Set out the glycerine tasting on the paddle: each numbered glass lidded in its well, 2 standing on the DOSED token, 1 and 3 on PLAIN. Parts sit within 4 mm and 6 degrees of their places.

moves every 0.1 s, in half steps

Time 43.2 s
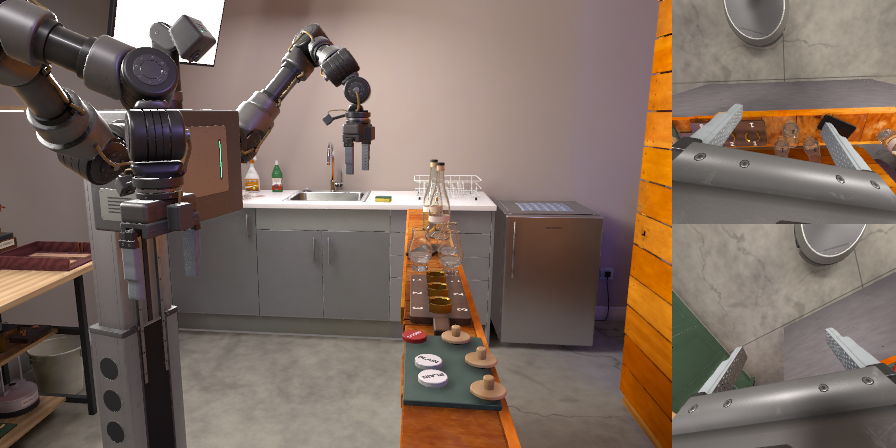C511 R436558438500600500540500592110e380462438 L515536621500600500539500592110e484445673

R500500500500500500460 L500500500500500500472
R492494499504502497460 L507502515500496502500e506514513
R481486495506504491460 L519506539503490504500e518534533
R473478495510504486461 L528510566503486504500e517544550
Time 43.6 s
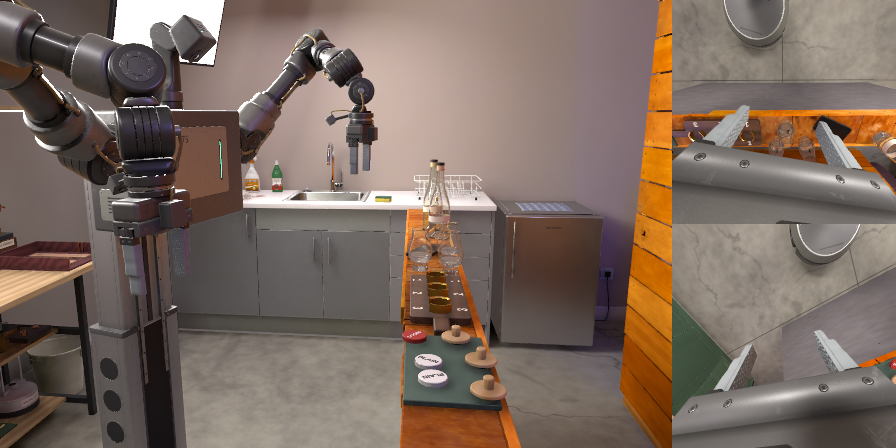C511 R434557437504600503541496591074e375463438 L517536625498600501536500593086e485448676

R469472496511504484500 L529514582501486504500
R467470496511506484500 L527514591498486500500
R465470496513506483500 L523514593495486497500
R465470496513506483500 L520512590491486494500e462540582
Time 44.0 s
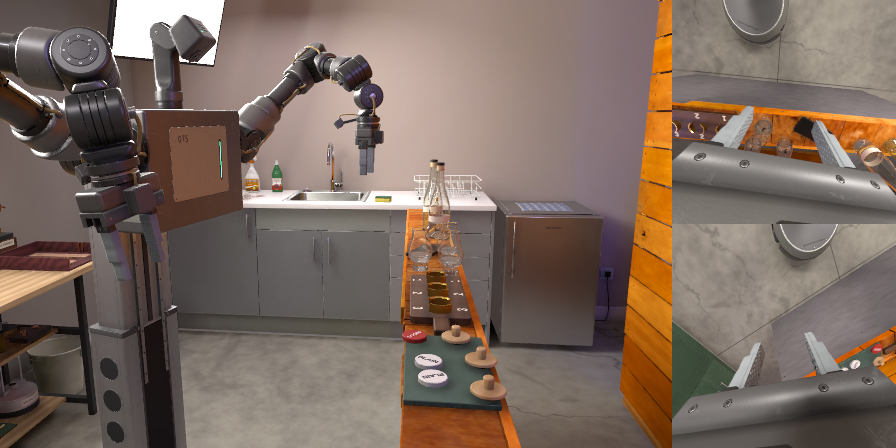C511 R427551436516598511543483589057e357470436 L523539643498600498526503596082e484455689

R465472498513506483500e419550502 L515510585484488491500e450540584
R465472498513504481500e423540510 L509508574479490487500e439546588
R465472500515504481500e424528520 L505502560475492484500e435556589
R467474500516504479500e428518527 L502494542470496481500e432562583
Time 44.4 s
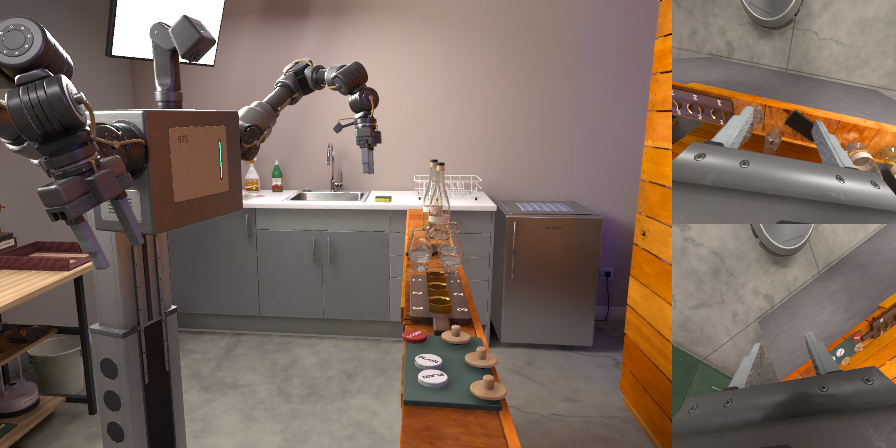C511 R421545436529593520543468585057e341479438 L525540657507598482521516597082e473465706

R470476501516504479500e430518529 L502486524468498479500e437576578
R472482503516502477500e434524528 L501474506466500482500e443574565
R476486504518502474500 L501462496465502484500e448566552
R483492505520500474500 L495450495463504486500e447560544
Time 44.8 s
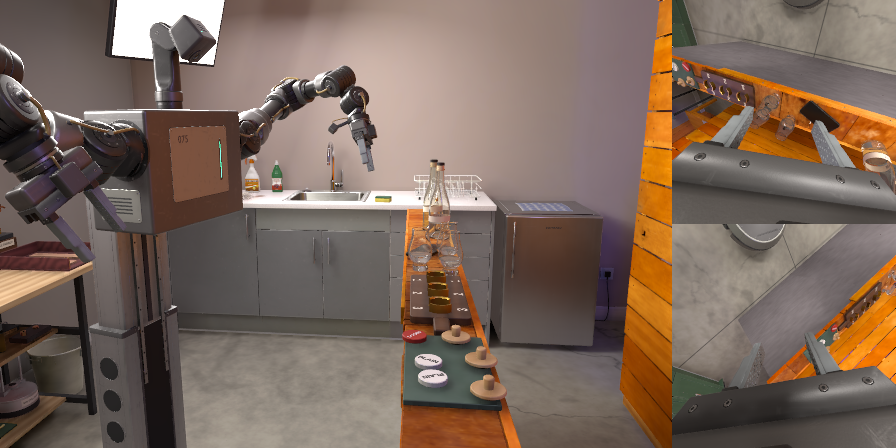C511 R416542436545584530537451579057e328484444 L525534658519589459524536590082e461480720

R487496506521500472500 L484444501461508489500e446562540
R494500511523498471500 L471448509462510491500e431546535
R501502516525498469500 L462456517462510491500e410528531
R508508519525496469500 L457474512462510491500e409528525
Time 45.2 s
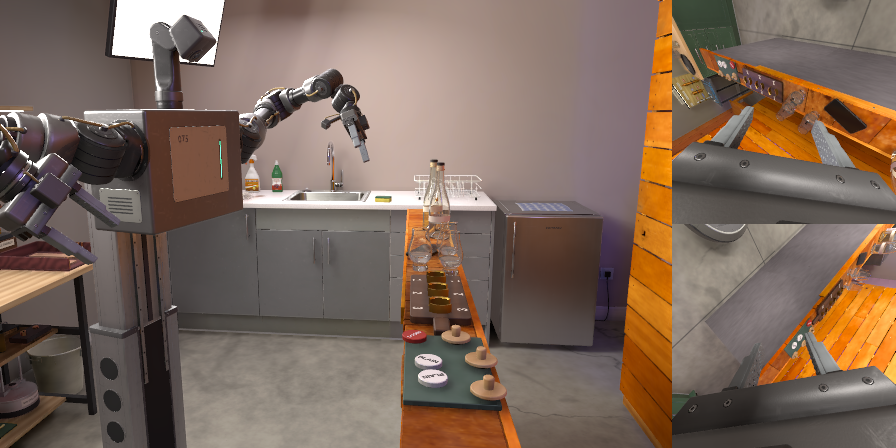C511 R415542439560567544524433570057e319491448 L519525660521574436533557576082e447489727

R514512520523496467500 L461494499462512493500
R525514524523494467500 L474516478462514495500
R534516528523492467500 L486536458462514495500
R546518530523490467500 L489554439462516493500
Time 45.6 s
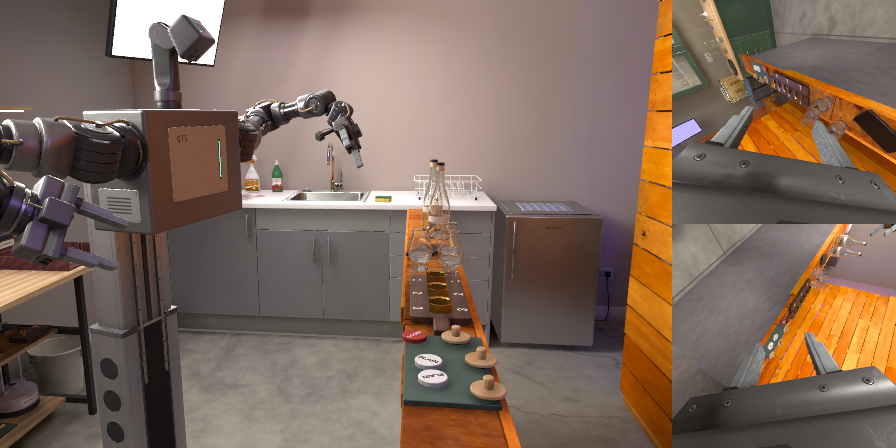C511 R420545444570544556504419559057e316500448 L514529655517553417542572555082e437498731

R554520531520488466500 L486564425462516491500
R565522533519484468500 L478568414463516488500
R575522533515480471500 L475566407465516484500
R588522535509476474500 L478564402470520483500
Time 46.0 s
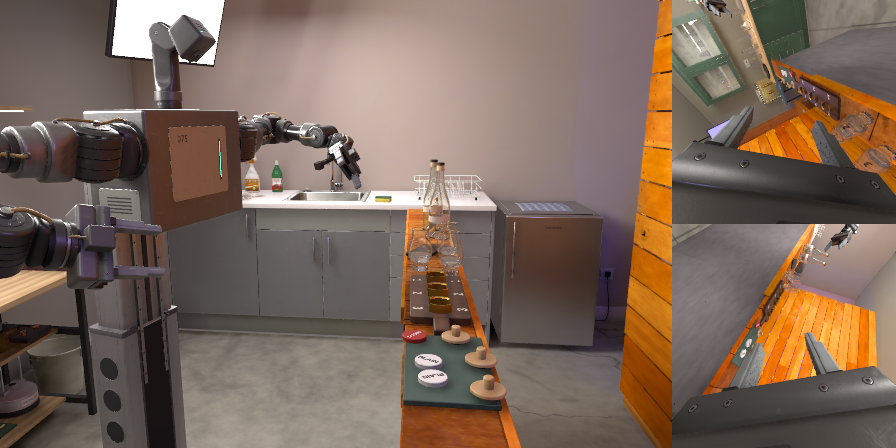C511 R433549451570522568479415548057e324509440 L509541638510529405555578530082e440508731

R600522535502472479500 L490562398476524480500
R606520536495472485500 L501556394484530480500
R610518537488470490500 L511548392494534481500
R608514537481470495500 L517538389505534483500
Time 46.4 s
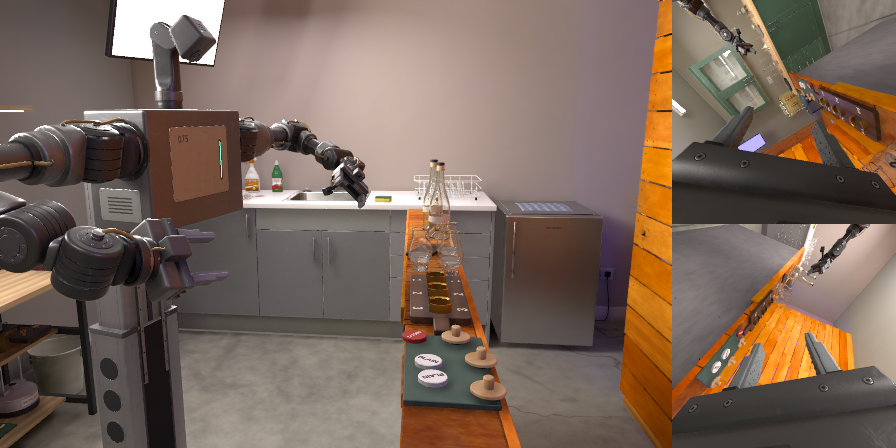C511 R454553458556519581461420545057e348516428 L510552616493521402569572510082e462514727

R606510538475470498500 L518528389515532483500
R600508537470472501500e643494480 L520520387523528484500
R592510534467476506500e638476487 L525514390528526485500
R579510530465480508500e625464496 L527510391532522484500e622490401
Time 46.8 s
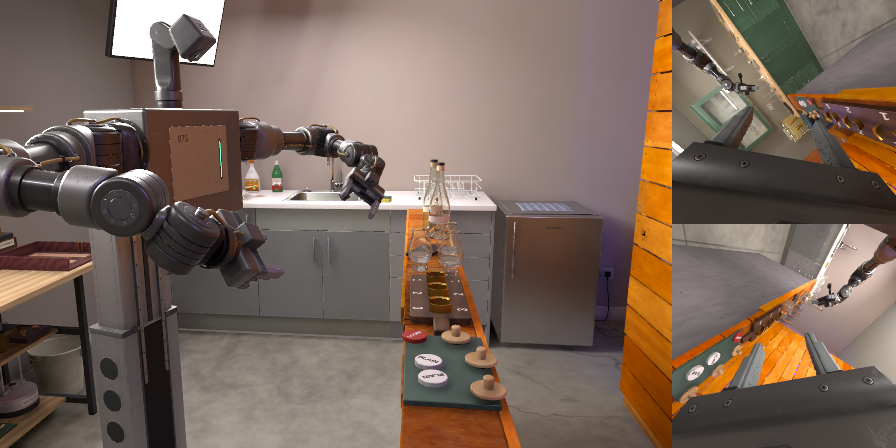C511 R474555465540536584454429553057e376516423 L514556594477537410578563506082e489518712

R566510529465482508500e611454506 L527510393534520486500e618476387
R551510525463482509500e599450510 L525508400536518485500
R538510521461484511500 L520508409536516485500
R526510518461486511500 L519506425536514485500
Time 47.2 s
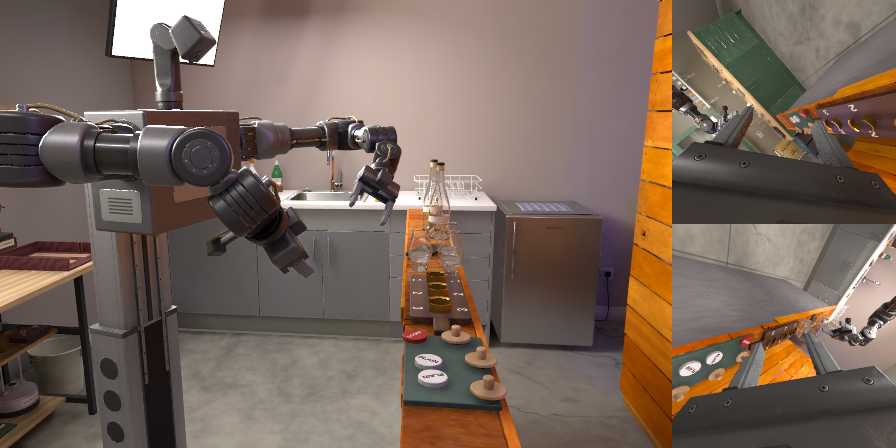C511 R484557470527559576451440563057e397507425 L519558574471559425585553509082e510512688

R513510516461486509500 L517506446536514483500
R503508516461486509500 L512504467538514483500
R494506511461488509500 L510504490535514481500
R485504507461488509500 L509502515535514481500
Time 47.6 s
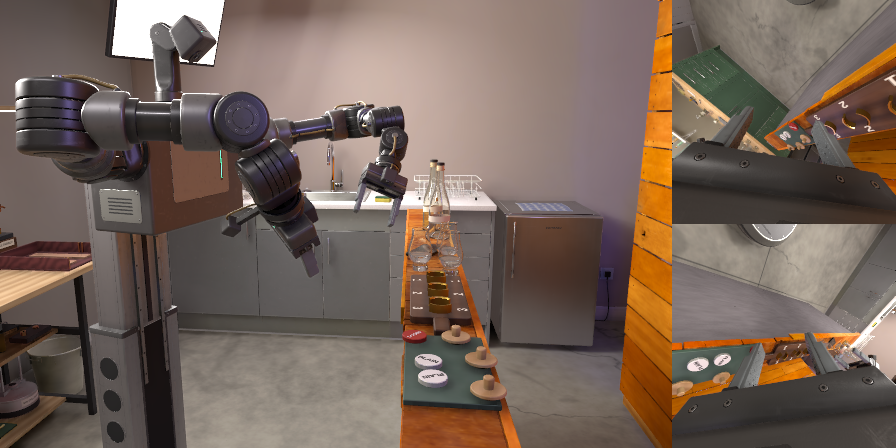C511 R485559472516579560448456573057e408498429 L522559569473579445591540512082e519501668

R476502504461488507500 L508502535535512481500
R470502501461488507500e518450519 L508502555535512481500
R463502499461488507500e512446520 L507502574533514480500e490442490
R457502498461488507500e509448519 L502500591533516480500e481438506
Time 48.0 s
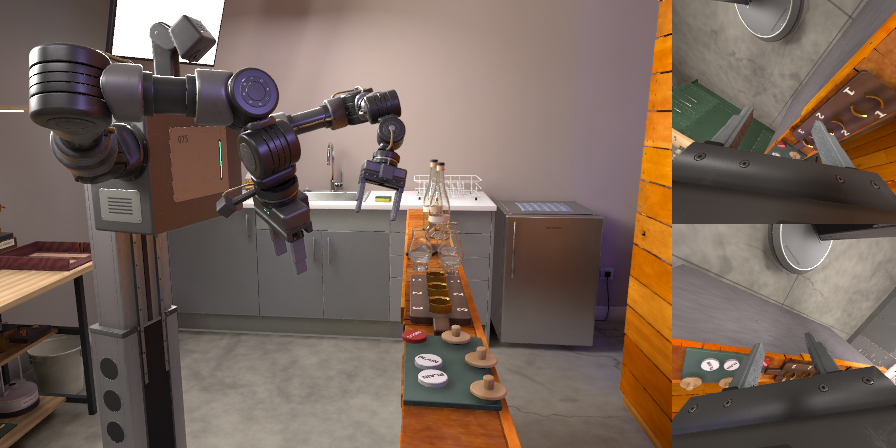C511 R478559472508592537443474578057e411488433 L524559580480592467596524511082e518490662

R451502497461488507500e505456517 L497502604533514478500e479446516
R444502494461488507500e503460516 L491502609535514477500e474446523
R439500491461488507500e500450520 L487502610535514477500e472446523
R435500489465488506500e491450520 L484500602531512478500e471448521
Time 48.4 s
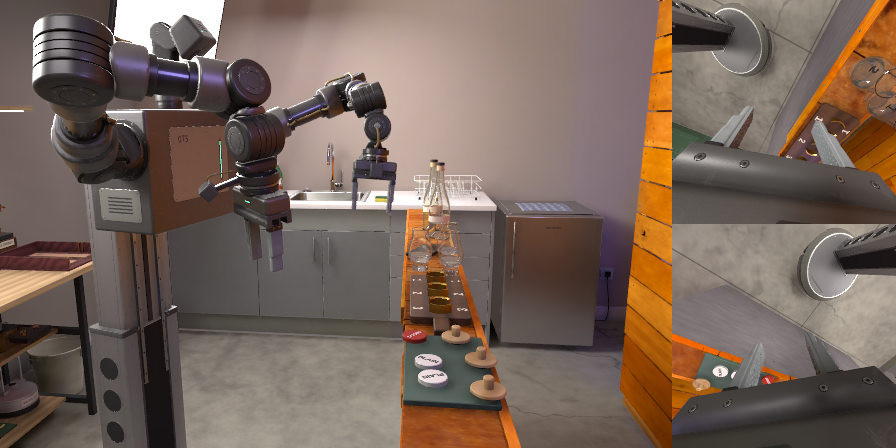C511 R467560471502599511438492578057e412479436 L522559602493599490600507505082e513479667

R431500488470490505500e484462511 L481500587525510483500e471452521
R446500492480494504500e482480503 L484500560516506489500e479468516
R471500495 L491500528
hold
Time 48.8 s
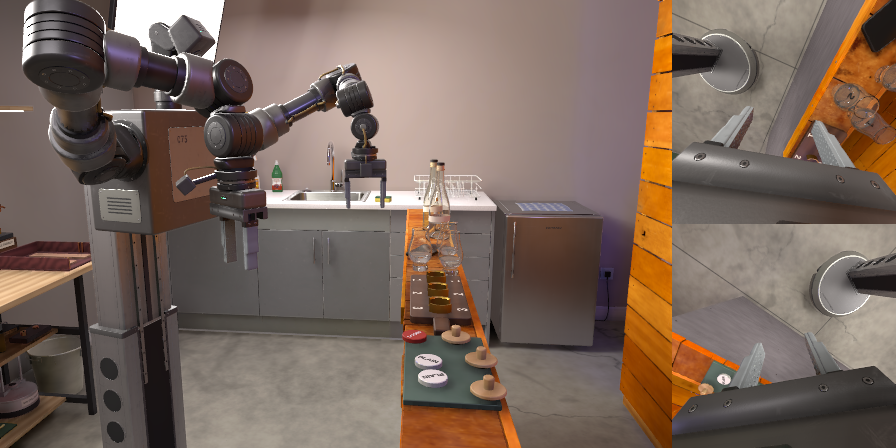C511 R458560469500600500435500576057e409474437 L520559612500600500600500502082e509473670

hold
hold
hold
hold
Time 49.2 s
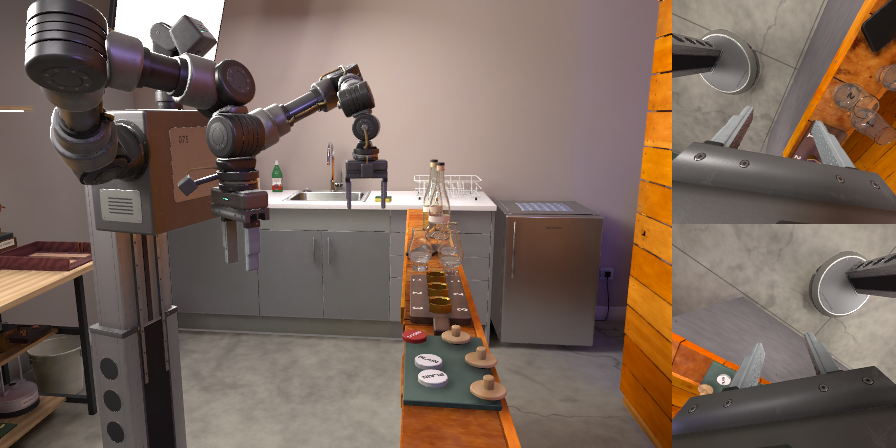C511 R459560469500600500435500576057e409474437 L520560612500600500600500502082e509473670

R496498503 L496498501
hold
hold
L500500500
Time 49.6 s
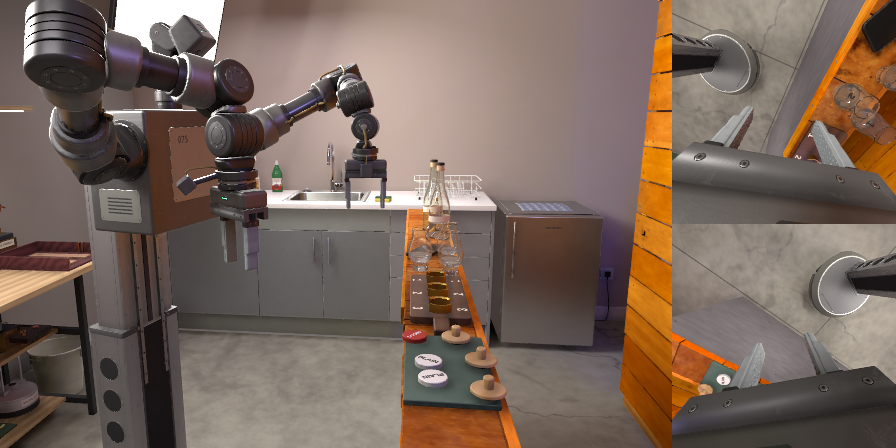C511 R458560470500600500435500576057e409474437 L520559612500600500600500502082e509473670

B504500503
B514500510
B528500520
R510502500 L508504501 B541501529
